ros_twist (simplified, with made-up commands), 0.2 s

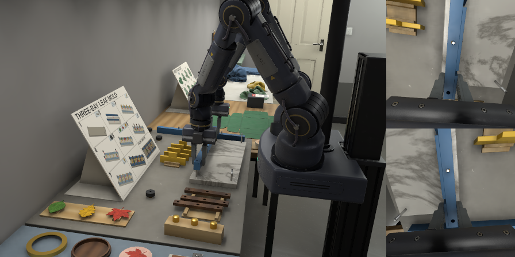R 369 -238 70, 0 0 -100, 100 -2 0, 22. L 376 102 69, 0 0 -100, -100 2 0, 22. Base. Camera 191 1263 570, 17 -94 -31, -98 -19 3

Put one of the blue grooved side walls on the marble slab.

right_twist: {linear: {x: 0.003, y: 0.003, z: -0.005}, angular: {x: 0.00, y: 0.00, z: 0.00}}
right_gripper: {position: 0.000}
left_twist: {linear: {x: 0.002, y: 0.005, z: -0.011}, angular: {x: 0.00, y: 0.00, z: 0.00}}
left_gripper: {position: 0.000}
cmd_vel: {linear: {x: 0.000, y: 0.000}, angular: {z: 0.00}}
